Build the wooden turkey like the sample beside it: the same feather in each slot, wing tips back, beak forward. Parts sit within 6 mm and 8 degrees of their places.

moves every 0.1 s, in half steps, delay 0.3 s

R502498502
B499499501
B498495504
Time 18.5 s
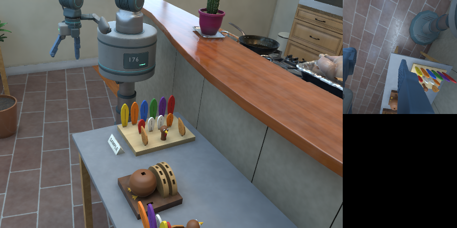C531 R404636591500600501591500542090e431498647

R500496504 B496490509
B494486514
B492481519
B491476523
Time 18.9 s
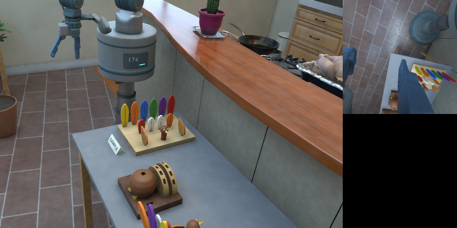C531 R404636591500600501590500543090e430498646

B489472527
B487468531
B486463535
B485458539
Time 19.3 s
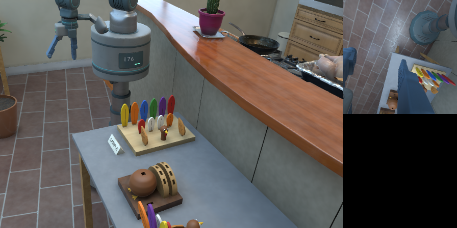C531 R401636588500600501588500548090e424498645

B483455543
B482451546
B481448549
B479445552
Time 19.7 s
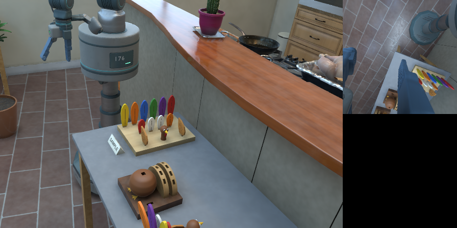C531 R395636580500600501581500559090e410498640

B478442555
B478439558
B478436560
B477434562
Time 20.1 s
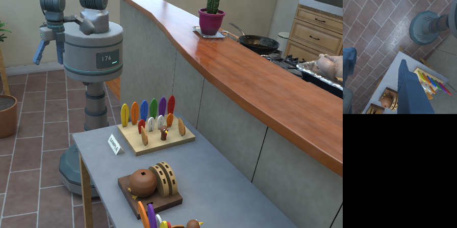C531 R391636572500600501572500569090e399498634

B476433564
B475431565
B475430566
B475429567
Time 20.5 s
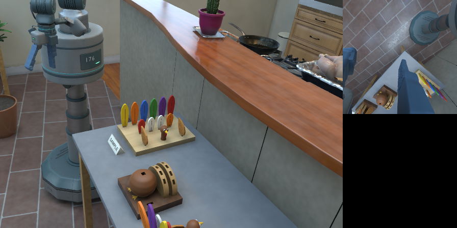C531 R385636557500600501557499582090e380498618

B475429567
B475429567
B475429566
B475430566
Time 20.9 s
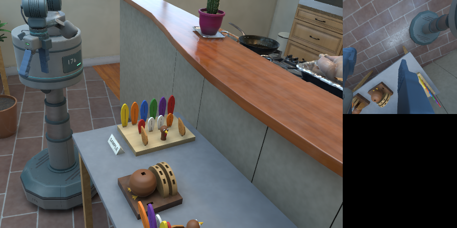C531 R383636543500600501539500592090e366498602

B476431565
B476432564
B476433563
B477435561
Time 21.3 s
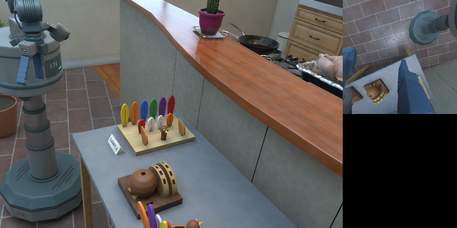C531 R384636530499600501522500597090e357498587

B478438559
B479441556
B479443554
B480446551
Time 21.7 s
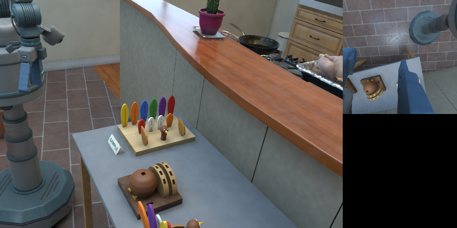C531 R387636515499600501502499600090e349498563

B481450548
B483454544
B484457540
B485461537
